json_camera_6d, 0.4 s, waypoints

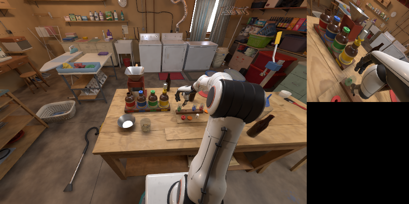R 242 0 895, 0 74 67, -45 -60 67, 49, tips 21 31 176, 34 101 178, 9 101 178, -14 57 94, -31 55 84. Base. Camera 748, 0 -75 -66
{"arm": {"position": [0.242, 0.000, 0.895], "rotation": [-0.894, 0.302, -0.333, -0.449, -0.597, 0.665], "gripper": 0.049, "thumb": [0.021, 0.031, 0.176], "index": [0.034, 0.101, 0.178], "middle": [0.009, 0.101, 0.178], "ring": [-0.014, 0.057, 0.094], "little": [-0.031, 0.055, 0.084]}, "base": [0.000, 0.000, 0.000]}

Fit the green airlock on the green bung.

{"arm": {"position": [0.242, 0.032, 0.922], "rotation": [-0.894, 0.301, -0.333, -0.449, -0.597, 0.665], "gripper": 0.048, "thumb": [0.021, 0.032, 0.176], "index": [0.034, 0.101, 0.178], "middle": [0.009, 0.099, 0.178], "ring": [-0.014, 0.057, 0.094], "little": [-0.030, 0.055, 0.084]}, "base": [0.000, 0.000, 0.000]}
